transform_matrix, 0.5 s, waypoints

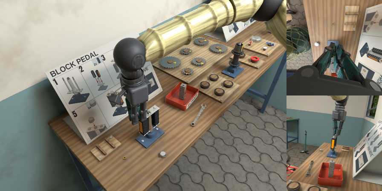R 751 -140 147, 0 0 -100, 76 -65 0, 9. Camera 525 294 667, 31 -68 -66, -93 -37 -6
matrix: 0.650 0.760 -0.004 0.751 0.760 -0.650 -0.001 -0.140 -0.003 -0.002 -1.000 0.147; gripper: 0.009

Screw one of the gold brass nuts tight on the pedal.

matrix: 0.914 0.406 -0.005 0.755 0.406 -0.914 0.002 -0.147 -0.004 -0.004 -1.000 0.145; gripper: 0.000
